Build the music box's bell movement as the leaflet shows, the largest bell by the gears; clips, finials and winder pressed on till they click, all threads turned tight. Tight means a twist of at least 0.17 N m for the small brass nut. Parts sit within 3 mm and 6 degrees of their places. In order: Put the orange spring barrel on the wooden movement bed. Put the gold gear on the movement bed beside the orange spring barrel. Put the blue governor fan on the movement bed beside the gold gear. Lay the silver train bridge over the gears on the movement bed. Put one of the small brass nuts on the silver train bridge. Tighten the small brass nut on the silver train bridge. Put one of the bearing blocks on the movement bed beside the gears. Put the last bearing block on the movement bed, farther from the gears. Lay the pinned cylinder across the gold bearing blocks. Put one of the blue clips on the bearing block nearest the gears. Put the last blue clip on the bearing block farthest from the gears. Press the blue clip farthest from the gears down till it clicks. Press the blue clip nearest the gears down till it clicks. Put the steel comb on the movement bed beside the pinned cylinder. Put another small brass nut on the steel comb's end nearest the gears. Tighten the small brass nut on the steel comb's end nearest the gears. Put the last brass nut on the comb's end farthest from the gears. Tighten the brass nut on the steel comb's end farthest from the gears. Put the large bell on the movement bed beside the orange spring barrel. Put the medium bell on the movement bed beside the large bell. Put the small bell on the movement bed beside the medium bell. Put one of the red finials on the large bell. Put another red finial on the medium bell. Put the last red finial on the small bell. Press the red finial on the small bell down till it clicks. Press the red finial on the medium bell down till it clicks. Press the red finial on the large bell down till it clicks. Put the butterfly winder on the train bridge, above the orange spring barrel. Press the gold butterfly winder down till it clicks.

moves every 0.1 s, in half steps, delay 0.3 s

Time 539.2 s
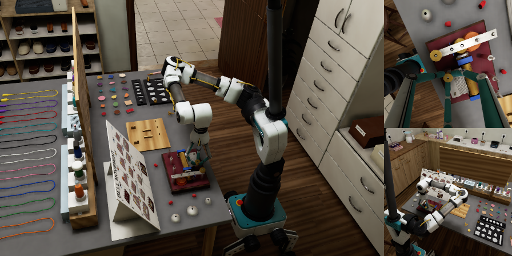C542 R523786511501600500424500565019t500485698i514507698m485508699e491714593

R504498498500634500500e512470508
R504496498500632500500i482494494m517489493
R504496498501632502500
R504496500502634499500e513468505
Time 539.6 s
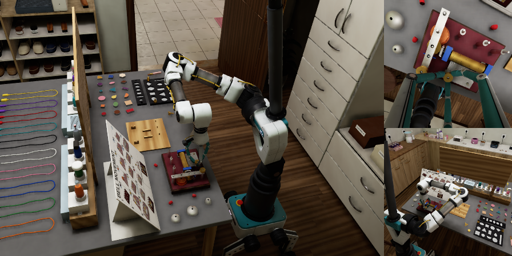C542 R522786511501600500494500600019t500485698i514507699m485508699e493709594

R504496500500634500500
R504496500500634500500
R504496498500632500500e518464506
R504496498500634500500
